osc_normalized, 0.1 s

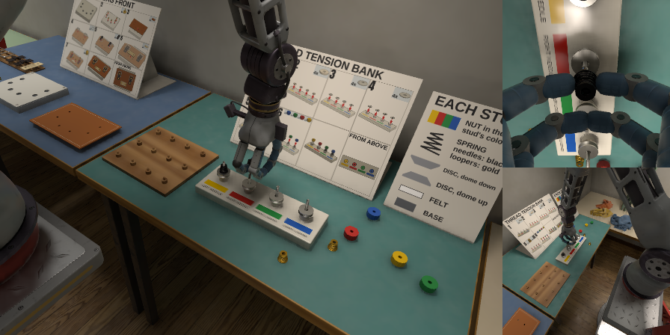R 644 -137 94, -1 1 -100, 100 1 -1, 15, tips 18 -16 131, 18 15 131, -18 7 130, -18 -5 130. Base. Camera 120 -429 575, 68 40 -62, 55 -84 6

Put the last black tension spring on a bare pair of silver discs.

[-0.002, 0.003, -0.025, 0.000, 0.000, 0.000, 1.00, 0.000, 0.000, 0.000, 0.000, 0.000, 0.000, 0.000, 0.000, 0.000, 0.000, 0.000, 0.000, 0.000, 0.000, 0.000]
